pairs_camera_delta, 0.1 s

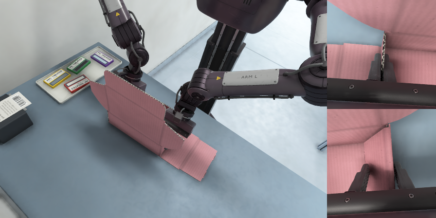R -150 -9 842, -31 83 47, -83 -47 29, 45. L 8 127 785, -42 84 34, -83 -51 24, 2. Base. Camera 732, 13 -59 -79

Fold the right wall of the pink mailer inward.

R: position x=-10 y=+4 z=+12 rotation rx=+1.5 ry=-2.0 rz=+1.7 grip=-1 | L: position x=-1 y=+2 z=+1 rotation rx=-1.1 ry=-0.6 rz=+0.4 grip=-2 | base forward=+0 left=+0 turn_left=+0.0
